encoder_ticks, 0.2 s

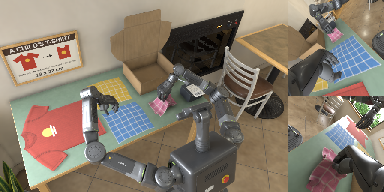R joints 107 34 -65 77 112 -89 -49, 584 -121 63, 0 0 -100, -10 99 0, 0, tips 14 40 124, 18 54 125, 3 52 126, -12 47 122, -28 48 109. L joints 122 45 -79 66 124 -93 -56, 602 249 122, 0 -1 -100, -8 100 -1, 29, tips 15 -25 124, 21 -69 125, 4 -69 125, -12 -69 122, -27 -71 109. Torso joints 92. Base. Camera -236 574 1157, 59 -38 -71, -51 -86 4
3267,2438,1306,2928,3324,1030,1492,0,14,40,124,18,54,125,3,52,126,-12,47,122,-28,48,109,3437,2564,1146,2804,3454,993,1410,29,15,-25,124,21,-69,125,4,-69,125,-12,-69,122,-27,-71,109,92,0,0,2048

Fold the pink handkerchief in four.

3293,2416,1313,2915,3325,1019,1525,0,19,67,111,20,38,118,5,45,122,-12,47,122,-28,48,109,3436,2564,1145,2804,3454,993,1410,29,15,-24,124,21,-69,125,4,-69,125,-12,-70,122,-28,-71,109,92,0,0,2048
